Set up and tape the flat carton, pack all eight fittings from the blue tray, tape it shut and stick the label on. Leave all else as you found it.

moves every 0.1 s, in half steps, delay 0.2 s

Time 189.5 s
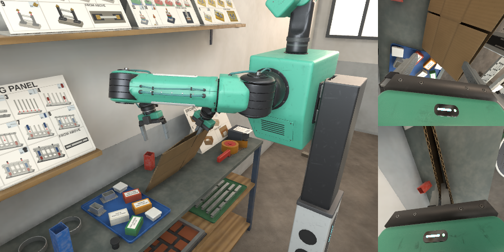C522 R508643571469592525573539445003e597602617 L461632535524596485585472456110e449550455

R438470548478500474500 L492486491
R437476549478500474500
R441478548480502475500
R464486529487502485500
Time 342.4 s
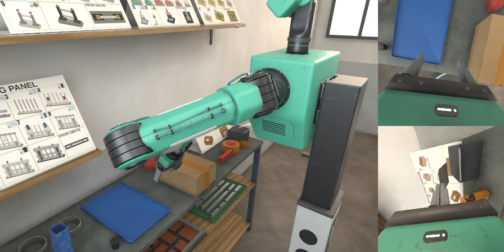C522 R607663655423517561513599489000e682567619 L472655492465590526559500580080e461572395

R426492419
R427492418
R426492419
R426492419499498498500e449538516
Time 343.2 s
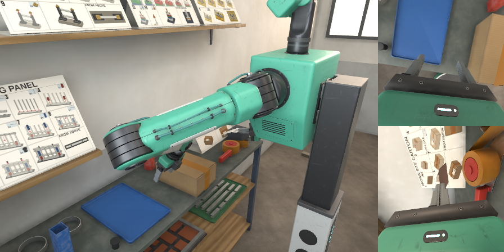C522 R575660622423520560516598487000e667579625 L472655491465590526559500580080e461572395

R427492420499498498500e422554502
R427492420499498498500e419556496
R426492419497500497500e418558492
R426490419497500497500e413556486
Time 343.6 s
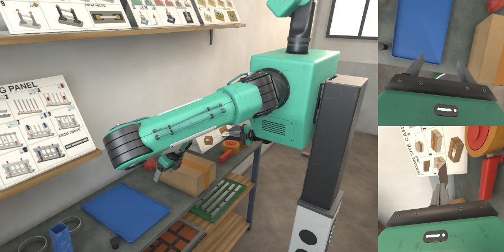C522 R559658606423522560517598486000e653590625 L472655491465590526559500580080e461572395

R428492419497498497500e412554481
R428492419497498497500e413552476
R427492420496500495500e411550470
R427492420496500495500e408548464
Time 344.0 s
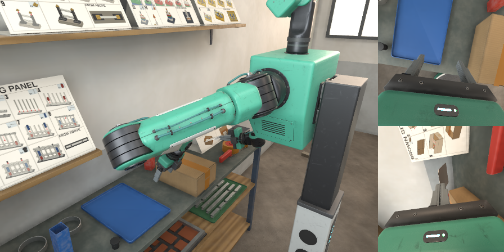C522 R543657589423525559520597485000e635602623 L472655491465590526559500580080e461572395

R427492420496498495500e410544460
R427492420e411540454
R428492422497500497500e411536449
R430492421496500495500e413534445
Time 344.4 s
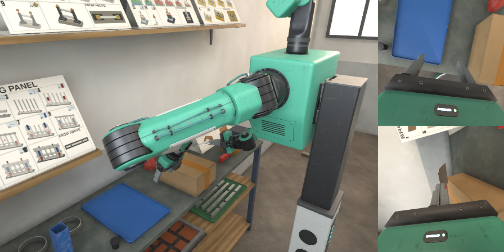C522 R527656573424529558523596482000e616613615 L472655491465590526559500580080e461572395

R430492421496498495500e416528442
R430492421496498495500e421524438
R431492422495498497500e424520436
R435496427495500497500e430516436
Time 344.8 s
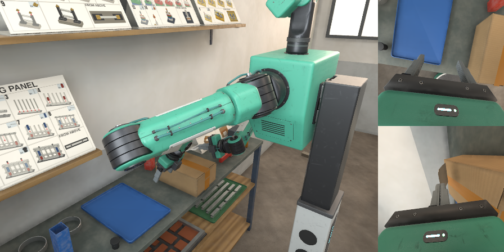C522 R512655556425533557526594480000e598620604 L472655491465590526559500580080e461572395

R442502439496500495500
R461520462495498494500
R480536485494498492500
R499542496495500494500
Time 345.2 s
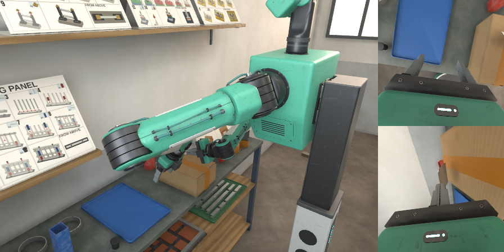C522 R497655541426537556530593477000e583624590 L472655491465590526559500580080e461572395

R512542493
R518542490
R516538492e506510492
R513536494
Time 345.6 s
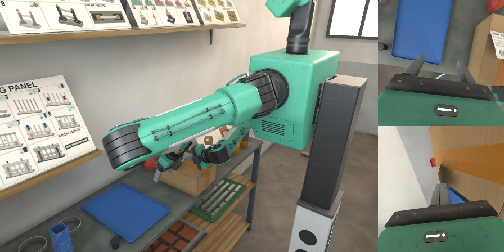C522 R495663538427542554533591475000e583627586 L472655491465590526560500580080e461572395

R509530495500500500510
R506514498500500500508
R506498498500500500508
R506492498
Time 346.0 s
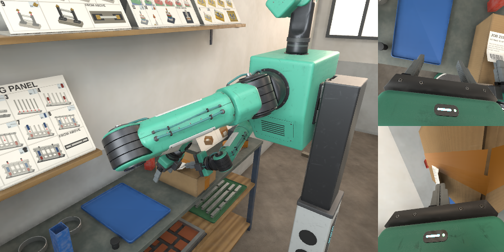C522 R497671537427542554533591475006e585629584 L472655491465590526559500580080e461572395

R507490496
R515490493499500498500
R521492488497500497500
R524494485496500495500
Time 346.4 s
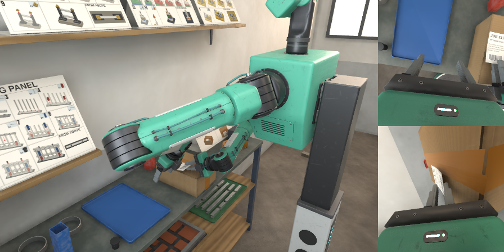C522 R498670536427542554533591475014e585629584 L472655491465590526560500580080e461572395

R523494484
R515496490499500498500
R509496495
hold
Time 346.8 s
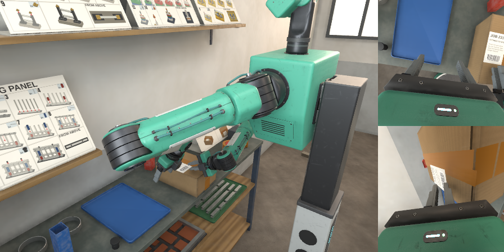C522 R502669533428545553536589473014e586630584 L472655491465590526559500580080e461572395

hold
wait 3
R503498503
hold
R504498502
